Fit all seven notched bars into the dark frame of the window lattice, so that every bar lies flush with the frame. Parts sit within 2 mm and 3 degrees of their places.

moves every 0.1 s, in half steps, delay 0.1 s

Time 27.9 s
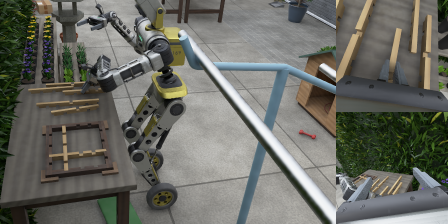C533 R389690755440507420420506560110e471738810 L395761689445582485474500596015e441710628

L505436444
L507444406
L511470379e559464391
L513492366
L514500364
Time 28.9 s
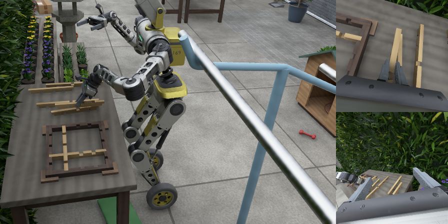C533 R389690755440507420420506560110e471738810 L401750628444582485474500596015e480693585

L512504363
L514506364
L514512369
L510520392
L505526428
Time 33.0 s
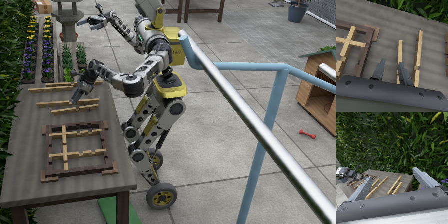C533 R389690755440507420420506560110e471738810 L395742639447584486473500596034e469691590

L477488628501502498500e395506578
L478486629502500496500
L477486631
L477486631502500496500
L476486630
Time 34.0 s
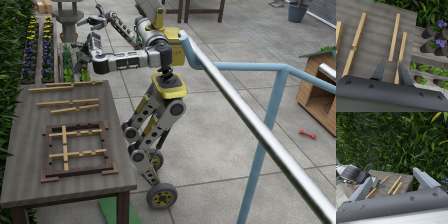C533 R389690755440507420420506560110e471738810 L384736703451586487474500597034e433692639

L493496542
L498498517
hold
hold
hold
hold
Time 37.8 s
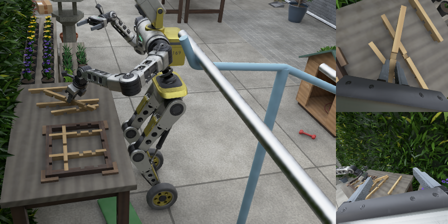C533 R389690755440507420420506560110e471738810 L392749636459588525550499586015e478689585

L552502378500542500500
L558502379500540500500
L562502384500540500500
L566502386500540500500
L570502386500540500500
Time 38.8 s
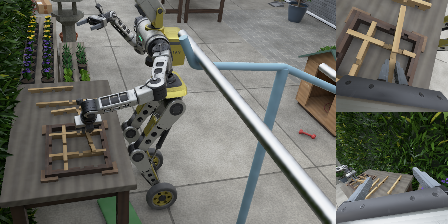C533 R389690755440507420420506560110e471738810 L427752575484587546594499534015e499690581

L524524472498512499500
L510514490
hold
hold
hold
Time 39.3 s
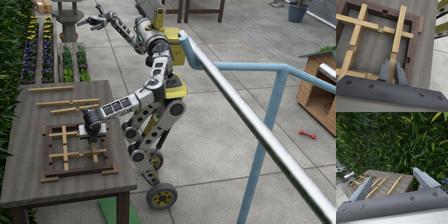C533 R389690755440507420420506560110e471738810 L431756569488587547596499527015e498691581

L498508499499500502500e498494499
L498518499
L500522496
L500520496
L500512496
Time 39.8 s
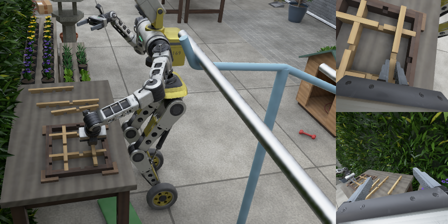C533 R389690755440507420420506560110e471738810 L431759569487587547596500527015e497691581

L501506498
L498502504
L498502508
L497504505
L498506504
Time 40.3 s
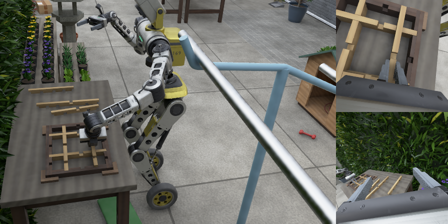C533 R389690755440507420420506560110e471738810 L431760569487587547596500527015e497691581

L499512502
L498518499
hold
hold
L500512500
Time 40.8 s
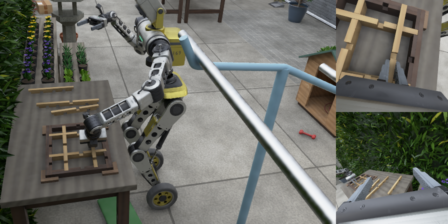C533 R389690755440507420420506560110e471738810 L431762569487587547596500527015e496692581

hold
L499506502
L500492500
L498482499
L498474499
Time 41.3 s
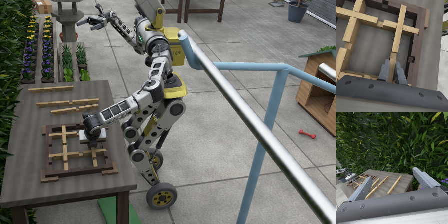C533 R389690755440507420420506560110e471739810 L431762569487588546596500527015e496692581

L499476502
L500484500
hold
hold
hold
hold
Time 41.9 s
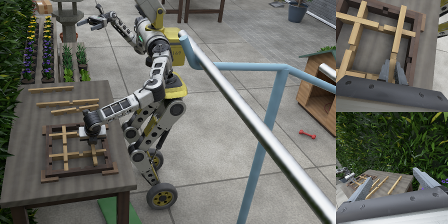C533 R389690755440507420420506560110e471738810 L431758569487588547596500527015e497691581

L500502500498500499500
L502508496
L501514494
L500514496
hold
L497502505
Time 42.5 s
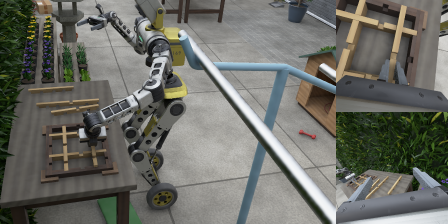C533 R389690755440507420420506560110e471738810 L431760569488588546596500526015e496691581

L497502510
L498504508
L499508502
L500514500
L501522498
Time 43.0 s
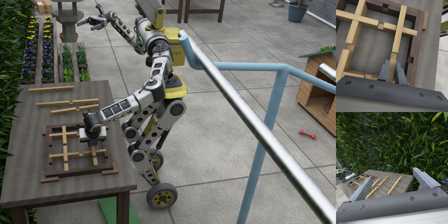C533 R389690755440507420420506560110e471738810 L431760569487588546596500527015e497691581

hold
L498508499
hold
hold
L498502499500500500519
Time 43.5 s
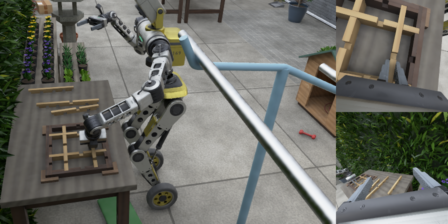C533 R389690755440507420420506560110e471738810 L431763569487588546596500527015e496692581

hold
L500500500
hold
L500494500
L500478500
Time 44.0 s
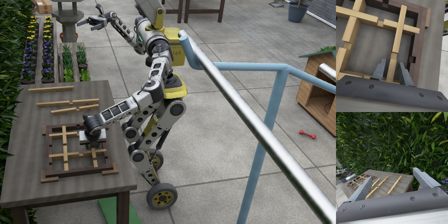C533 R389690755440507420420506560110e471738810 L431763569487588546596500527034e496692581

L497458505500498500500
L486438526502484501500
L470430552502466501500
L457450577502448501500
L448476592504438502500
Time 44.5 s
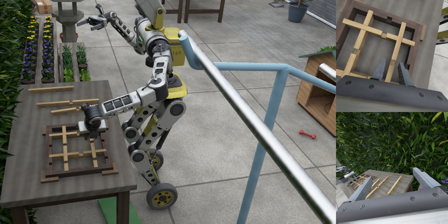C533 R389690755440507420420506560110e471738810 L427750577479588544590500543034e505687580

L444492600505434503500
L444498600504432505500
L450500593504436505500
L455500585504442505500
L456500578503446504500e464498499
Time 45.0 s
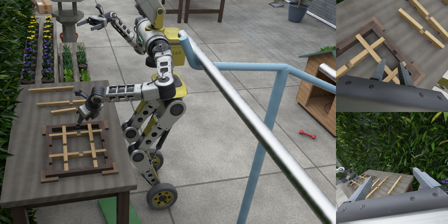C533 R389690755440507420420506560110e471738810 L413748602455585527552501585034e507687580

L458500575503448504500e452504501
L459498573503448504500e438516505
L459502576503444504500
L456498578500440504500
L455498580499438506500
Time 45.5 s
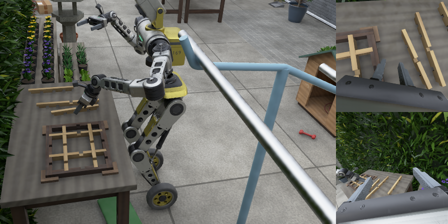C533 R389690755440507420420506560110e471738810 L402748623445584504506500600034e488691582

L454498582499438506500
L462498571499448506500
L474496549500462504500
L486498526501478503500
L494500511
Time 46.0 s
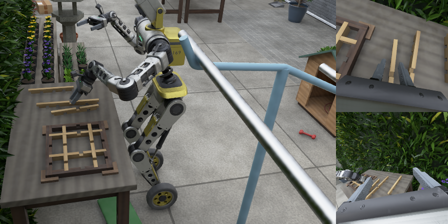C533 R389690755440507420420506560110e471738810 L393747639445581479465500594034e466699593

L499502502500498500500
hold
hold
L500512500
L501530498
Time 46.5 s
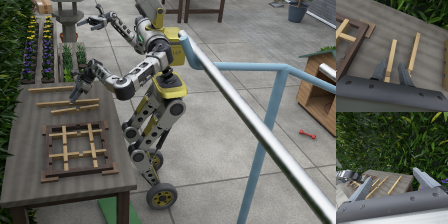C533 R389690755440507420420506560110e471738810 L392748641446581477461500592034e464700595

L500552500
L500566500e501522507
L500558500
L502538501
L502518501
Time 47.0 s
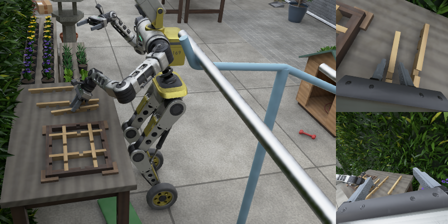C533 R389690755440507420420506560110e471738810 L392762641446581477461500592034e464705596

L500508500
L500502500
hold
L500498500500500500466
hold
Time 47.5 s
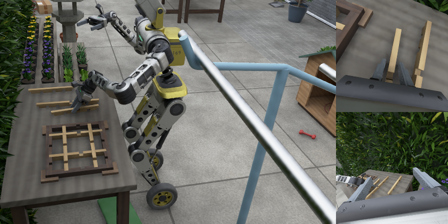C533 R389690755440507420420506560110e471738810 L392763641446581477461500592019e464705597

hold
hold
hold
L500488500
L500470500
L505450482
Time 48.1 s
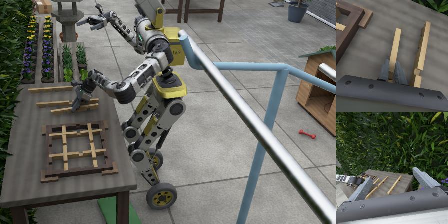C533 R389690755440507420420506560110e471738810 L392760641446581477461500592015e464704596

L512436456500502500500
L519444422
L526468396500504500500
L530488380500506500500
L532498377500506500500e602466462
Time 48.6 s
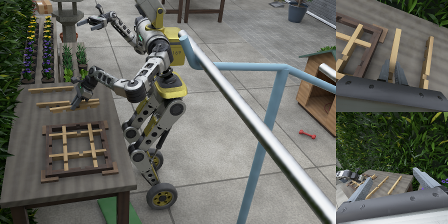C533 R389690755440507420420506560110e471738810 L397749619445581479464500593015e482695585

L532502377500504500500e594466473
L531502378500504500500
L529502377500504500500
L529504377500504500500
L531504378498504499500
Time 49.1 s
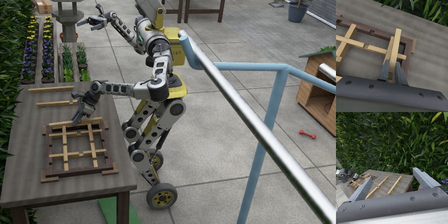C533 R389690755440507420420506560110e471738810 L406749586444581481467499595015e505688580

L532502377498504499500
L532502377500506500500
L531504378500506500500
L529508382
L528512388500504500500
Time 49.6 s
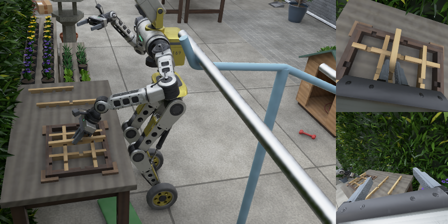C533 R389690755440507420420506560110e471738810 L414750554444581483471500596015e512686580

L522520412500506500500
L514526444
L506522472
hold
hold
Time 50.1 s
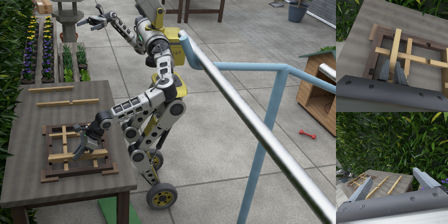C533 R389690755440507420420506560110e471738810 L418755539443581485473500596015e510688580

hold
hold
L501510498
L504520497
L504524500
L504520502
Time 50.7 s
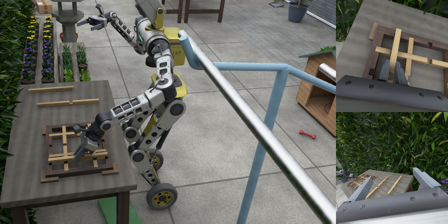C533 R389690755440507420420506560110e471738810 L418758539443581485473500596015e509689580

L502514501
hold
L496504500
L492504498
L494504499
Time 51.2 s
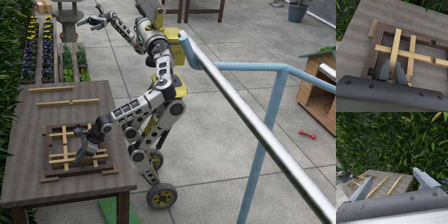C533 R389690755440507420420506560110e471738810 L418760539444581485473500596015e508690580

L497504501
L500512500
L502516501
L502510501
hold
